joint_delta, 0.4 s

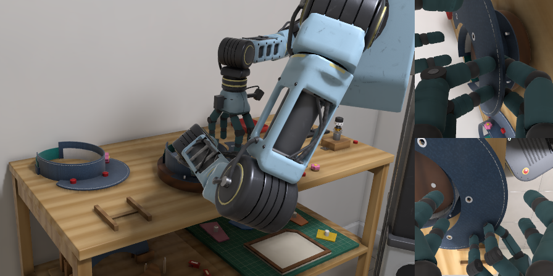R joints 48 49 -76 129 58 -92 -69, 324 -138 949, 0 0 -100, -82 58 0, 86, tips 19 -51 131, 19 51 131, -19 51 131, -19 -51 131. L joints 14 26 -56 102 66 -34 -47, 368 -94 913, 16 -87 -47, -8 47 -88, 0, tips 18 14 132, 19 4 120, -19 5 120, -19 16 132. Torso joints 815. Base. Camera 20 945 1365, 30 -89 -34, -94 -34 5

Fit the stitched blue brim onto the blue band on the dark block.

R507506517515515484537476t500512500i500487500m500487500r500511500 L505494493466558514434500t501482492i500509494m500512490r500483493 B500500500
